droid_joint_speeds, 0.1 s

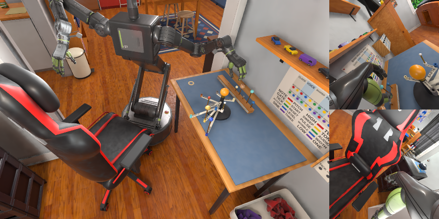R joints -1 120 8 136 83 -50 61, 379 -289 989, 0 0 -100, 100 0 0, 96, tips 15 -12 123, 21 106 124, 4 106 125, -13 107 122, -28 104 102. L joints -48 28 95 119 58 -73 7, 105 679 936, 19 24 -95, -59 -75 -31, 42, tips 15 -18 124, 24 -75 125, 7 -75 125, -10 -40 66, -22 -39 59. Torso joints 338. Base. Camera 1065 530 1604, -64 -21 -74, -30 95 -1

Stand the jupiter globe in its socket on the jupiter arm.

[-0.01, 0.00, 0.00, 0.00, 0.00, 0.00, 0.00, 0.00, 0.000, 0.000, 0.000, 0.000, 0.000, 0.000, 0.000, 0.000, 0.000, 0.000, 0.000, 0.000, 0.000, 0.000, 0.000, -0.04, -0.26, 0.31, -0.80, 1.03, 0.31, -1.56, 0.56, 0.000, 0.000, 0.000, 0.000, 0.000, 0.000, 0.000, 0.000, 0.000, 0.000, 0.000, 0.000, 0.000, 0.000, 0.000, 0.000, 0.000, 0.000, 0.00]
